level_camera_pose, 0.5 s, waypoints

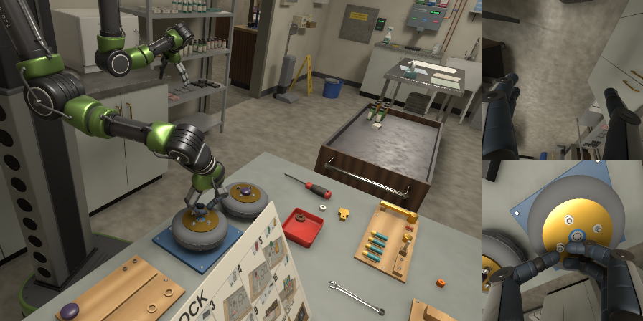R -33 569 678, -1 100 -1, -84 -1 -54, 5, tips 0 -12 128, 12 13 131, -12 6 128. L -275 454 1492, 7 99 12, -92 1 40, 126, tips 0 75 145, 12 -74 147, -12 -74 147. Base. Camera 648, 6 50 86, 99 -12 0
R492642420499600499416499446005t500500500i500500500m500500500 L431614623507599512408501540126t500500500i500500500m500500500 B500500500

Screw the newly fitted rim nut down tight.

R492642418500600499523499403018t500494501i500505499m500510502
